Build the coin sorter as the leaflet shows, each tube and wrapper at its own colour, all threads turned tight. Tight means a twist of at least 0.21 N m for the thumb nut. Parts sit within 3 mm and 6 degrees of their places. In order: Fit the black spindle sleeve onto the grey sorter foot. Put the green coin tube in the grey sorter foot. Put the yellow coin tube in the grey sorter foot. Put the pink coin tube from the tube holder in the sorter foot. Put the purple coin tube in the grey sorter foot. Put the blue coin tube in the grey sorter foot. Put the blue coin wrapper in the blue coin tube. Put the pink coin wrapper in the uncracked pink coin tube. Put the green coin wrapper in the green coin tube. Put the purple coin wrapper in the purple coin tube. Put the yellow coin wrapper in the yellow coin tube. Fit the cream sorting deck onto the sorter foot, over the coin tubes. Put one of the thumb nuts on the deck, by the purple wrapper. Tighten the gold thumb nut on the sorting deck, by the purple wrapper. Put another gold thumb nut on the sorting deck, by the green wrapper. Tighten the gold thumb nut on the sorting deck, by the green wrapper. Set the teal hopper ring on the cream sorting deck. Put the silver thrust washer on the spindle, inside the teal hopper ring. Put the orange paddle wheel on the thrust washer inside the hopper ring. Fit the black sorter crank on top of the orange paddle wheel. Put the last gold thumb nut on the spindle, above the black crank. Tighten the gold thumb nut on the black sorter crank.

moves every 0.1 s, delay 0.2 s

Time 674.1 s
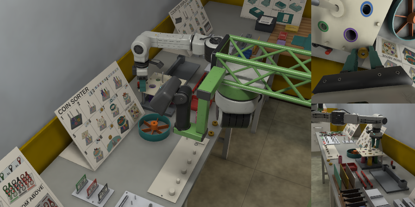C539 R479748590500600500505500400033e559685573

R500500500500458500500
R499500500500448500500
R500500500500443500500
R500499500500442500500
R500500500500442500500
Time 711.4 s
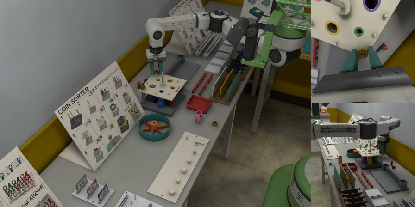C539 R495747623500600500404500473032e572689651

R501500500500467500500
R501499500500494500500
R500499500500520500500
R500500500500539500500
R500500500500551500500
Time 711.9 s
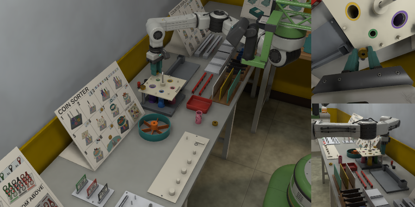C539 R495747623500600500429500430027e572689651

R500500500500555500500
R500500500500556500500
R500500500500556500500
R500500500500556500500
R500500500500556500500e500502500
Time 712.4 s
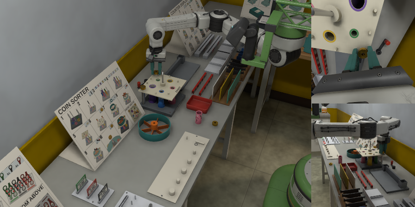C539 R495747623500600500402500517026e572688651

R500500500500556500500
R500500500500556500500
R501500500500556500500
R501500500500556500500
R501500500500556500500
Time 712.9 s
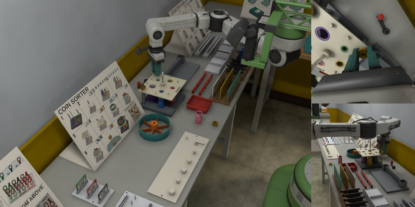C539 R495747623500600500465500594026e572688651

R501500500500556500500
R501500500500555500500
R501500500500555500500
R501500500500556500500
R500500500500556500500
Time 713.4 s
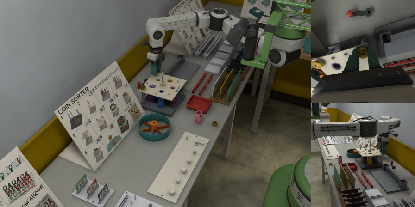C539 R495747623500600500563500578026e572687651

R500500499500556500500e500502500
R500500499500556500500
R500500500500556500500
R500500500500556500500
R500500500500554500510
